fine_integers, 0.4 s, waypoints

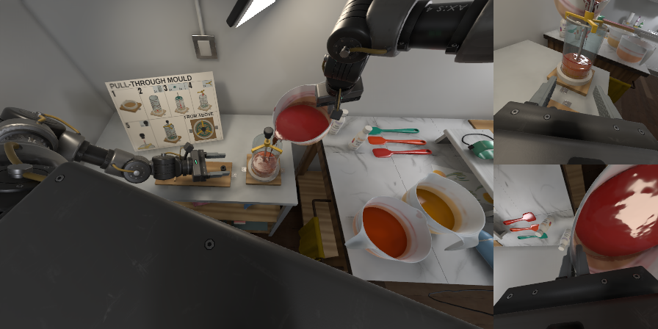R 637 -70 294, 39 -17 -91, -28 91 -29, 4. L 412 233 114, 55 -77 -31, -81 -58 0, 70. Base. Head 21 59. Camera 115 25 701, 48 19 -86, 36 -93 0
63658,-6996,29354,-4783,27156,-3340,384,41154,23279,11419,19433,-9990,14106,6997,0,0,0,3707,10308

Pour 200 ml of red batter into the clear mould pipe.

63399,-6882,29954,-4720,27206,-2980,0,41020,23263,11495,19315,-9989,14142,6944,-9,1,-6,3724,10283
